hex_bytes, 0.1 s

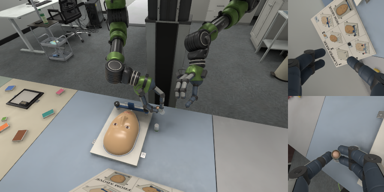R 38 470 378, 50 77 -40, -87 46 -19, 9, tips 0 -14 146, 12 12 146, -12 12 147. L 128 376 335, -47 29 -84, 55 83 -2, 40, tips 0 29 145, 12 -28 147, -12 -28 146. Base. Camera 1425, -3 72 69, 100 5 0

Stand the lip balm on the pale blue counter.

7767D387974E84B730FFF8008008008008008008008008007D084982E74B7CA6FDADB800800800800800800800800800800800800
